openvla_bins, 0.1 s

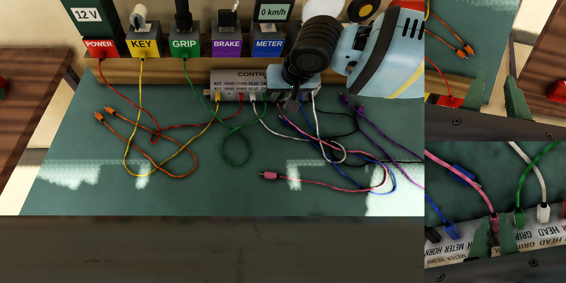R 182 -125 554, 1 21 98, -100 1 0, 11. L -401 -87 350, 1 20 98, -100 -1 1, 27. Base. Head 0 60. Camera 461, 0 -50 -87

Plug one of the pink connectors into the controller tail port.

128 134 124 123 129 127 1 128 128 128 128 128 128 63 128 128 128 128 128
